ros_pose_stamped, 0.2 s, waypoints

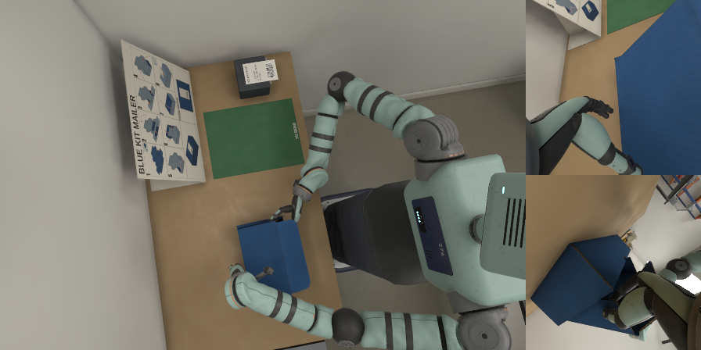R 461 -107 100, 99 15 0, -15 99 0, 0, tips 12 32 103, 16 42 104, 3 43 104. L 563 47 117, -34 39 -86, -57 64 52, 81, tips 13 11 103, 18 -89 104, 3 -90 105. Base. Camera 516 -93 1209, -5 -15 -99, -98 18 2
right_pose: {position: {x: 0.4606, y: -0.1073, z: 0.0997}, orientation: {x: -0.056, y: 0.705, z: 0.054, w: 0.705}}
right_gripper: {position: 0.0000}
right_thumb: {thumb_x: 0.0116, thumb_y: 0.0319, thumb_z: 0.1032}
right_index: {index_x: 0.0159, index_y: 0.0418, index_z: 0.1044}
right_middle: {middle_x: 0.0030, middle_y: 0.0432, middle_z: 0.1039}
left_pose: {position: {x: 0.5632, y: 0.0473, z: 0.1165}, orientation: {x: 0.344, y: -0.900, z: -0.253, w: 0.091}}
left_gripper: {position: 0.0806}
left_thumb: {thumb_x: 0.0128, thumb_y: 0.0106, thumb_z: 0.1029}
left_index: {index_x: 0.0182, index_y: -0.0889, index_z: 0.1038}
left_middle: {middle_x: 0.0035, middle_y: -0.0899, middle_z: 0.1050}
base: {forward: 0.0000, left: 0.0000, turn_left: 0.000}

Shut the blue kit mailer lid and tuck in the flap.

right_pose: {position: {x: 0.4606, y: -0.1074, z: 0.0994}, orientation: {x: -0.056, y: 0.705, z: 0.053, w: 0.705}}
right_thumb: {thumb_x: 0.0142, thumb_y: 0.0477, thumb_z: 0.0968}
right_index: {index_x: 0.0166, index_y: 0.0287, index_z: 0.0977}
right_middle: {middle_x: 0.0034, middle_y: 0.0398, middle_z: 0.1020}
left_pose: {position: {x: 0.5576, y: 0.0409, z: 0.0973}, orientation: {x: 0.345, y: -0.899, z: -0.251, w: 0.095}}
left_thumb: {thumb_x: 0.0131, thumb_y: 0.0109, thumb_z: 0.1027}
left_index: {index_x: 0.0182, index_y: -0.0886, index_z: 0.1041}
left_middle: {middle_x: 0.0032, middle_y: -0.0892, middle_z: 0.1047}
base: {forward: 0.0000, left: -0.0001, turn_left: 0.000}
